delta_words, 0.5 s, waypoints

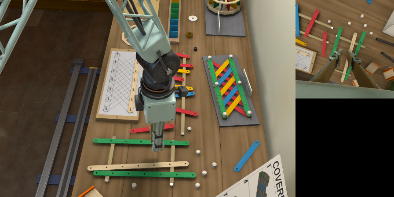R 22 988 747, 0 100 1, 15 1 -99, 22. Camera 1079, 0 73 69, 100 0 0

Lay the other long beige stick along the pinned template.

R right 8 down 31 near 32 tipnear 1 cw 6
